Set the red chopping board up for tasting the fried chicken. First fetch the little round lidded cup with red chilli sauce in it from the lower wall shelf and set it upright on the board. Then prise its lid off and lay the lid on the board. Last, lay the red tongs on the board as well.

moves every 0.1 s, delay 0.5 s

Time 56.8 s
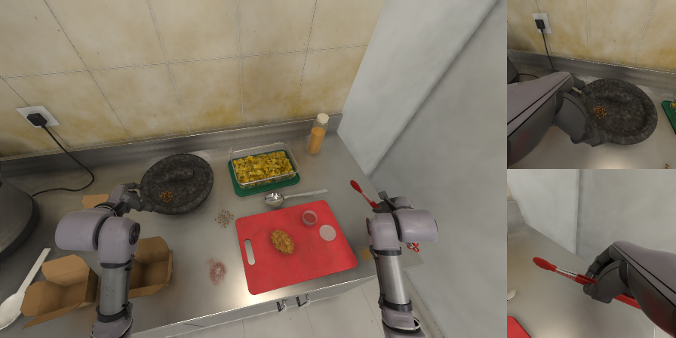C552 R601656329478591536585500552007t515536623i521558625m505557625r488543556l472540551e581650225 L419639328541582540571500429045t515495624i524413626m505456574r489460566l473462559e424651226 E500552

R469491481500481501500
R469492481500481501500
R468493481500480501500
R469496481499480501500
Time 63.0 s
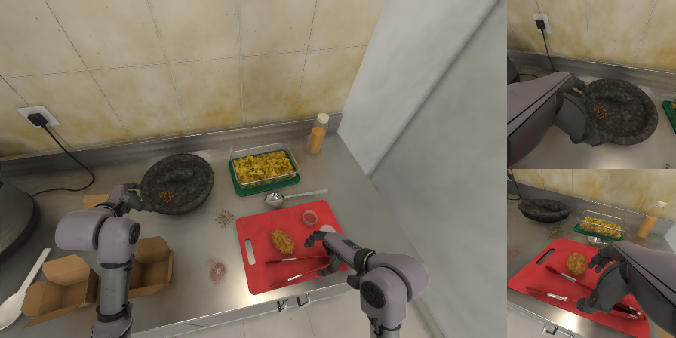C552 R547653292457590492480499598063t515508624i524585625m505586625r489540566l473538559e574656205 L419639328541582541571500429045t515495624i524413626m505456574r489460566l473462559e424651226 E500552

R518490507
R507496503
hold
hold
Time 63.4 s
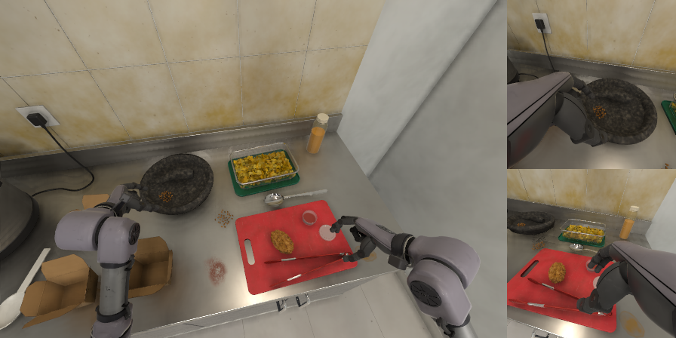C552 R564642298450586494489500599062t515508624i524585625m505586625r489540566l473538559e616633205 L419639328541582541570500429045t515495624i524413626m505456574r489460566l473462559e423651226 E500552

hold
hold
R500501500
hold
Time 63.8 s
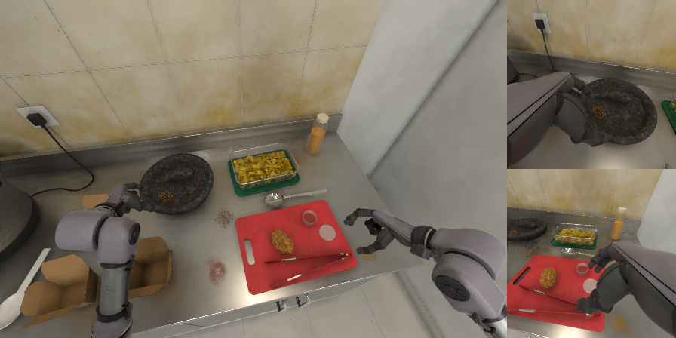C552 R569639300447585495492500600062t515508624i524585625m505586625r489540566l473538559e625623204 L419639328541582541571500429045t515495624i524413626m505456574r489460566l473462559e424651226 E500552

R500501499
hold
R500500500
hold
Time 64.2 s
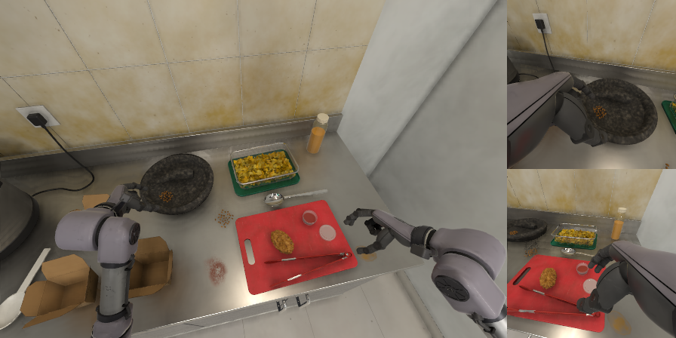C552 R569639300447585495492500600062t515508624i524585625m505586625r489540566l473538559e625623204 L419639328541582541571500429045t515495624i524413626m505456574r489460566l473462559e424651226 E500552

hold
hold
hold
hold
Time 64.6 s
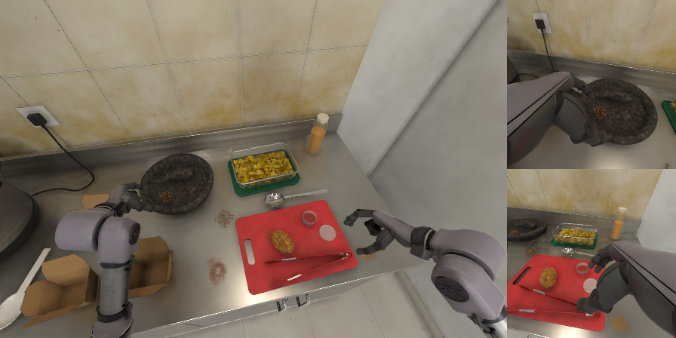C552 R569639300447585495492500600062t515508624i524585625m505586625r489540566l473538559e625623204 L419639328541582541571500429045t515495624i524413626m505456574r489460566l473462559e424651226 E500552

hold
hold
hold
hold
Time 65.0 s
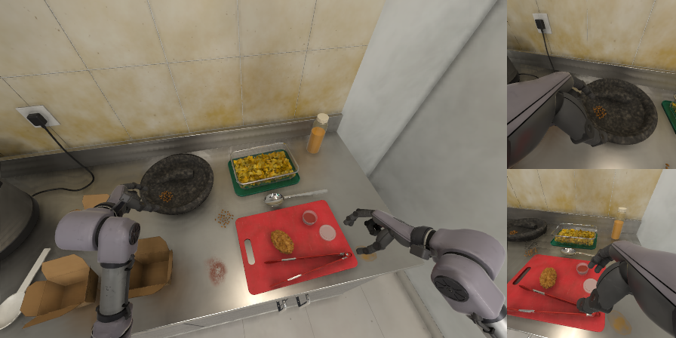C552 R569639300447585495492500600062t515508624i524585625m505586625r489540566l473538559e625623204 L419639328541582541571500429045t515495624i524413626m505456574r489460566l473462559e424651226 E500552

hold
hold
hold
hold
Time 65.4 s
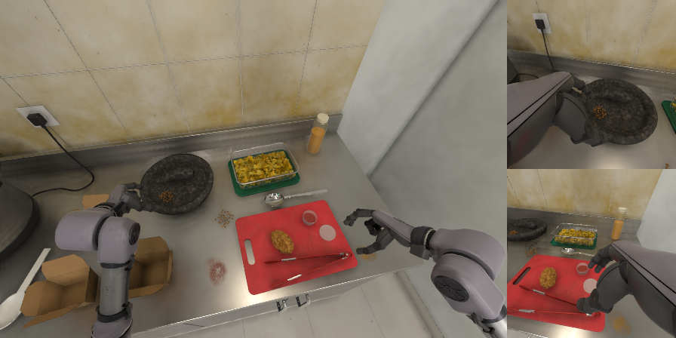C552 R569639300447585495492500600062t515508624i524585625m505586625r489540566l473538559e625623204 L419639328541582541571500429045t515495624i524413626m505456574r489460566l473462559e424651226 E500552

done
